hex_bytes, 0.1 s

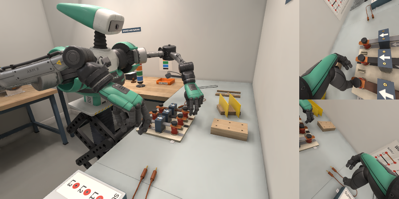R -62 227 382, -1 100 1, 99 1 -15, 32, tips 15 23 124, 24 71 125, 7 71 126, -10 40 66, -22 39 59. L 182 349 723, -1 100 5, -19 -5 98, 37, tips 7 -19 124, 24 -71 125, 7 -71 125, -10 -40 66, -22 -39 59. Base. Camera 1216, -2 36 93, 100 6 0

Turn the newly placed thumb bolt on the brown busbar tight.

800800800800800800A9A8008008008008008008008008008008008008008008008448237FC800800800B258157F7808800800800800800800800800800800800800800800800
